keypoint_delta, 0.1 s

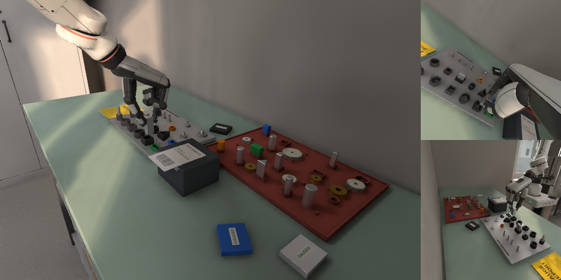R -169 297 693, 2 100 3, 78 -4 62, 5, tips 22 48 176, 22 84 178, 9 64 89, -14 60 80, -31 59 72. Base. Camera 394, 2 46 89, 100 -3 0

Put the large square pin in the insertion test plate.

R493506500501500502494501497t502516495i502486495m500500500r499500500l501500500 B500500500
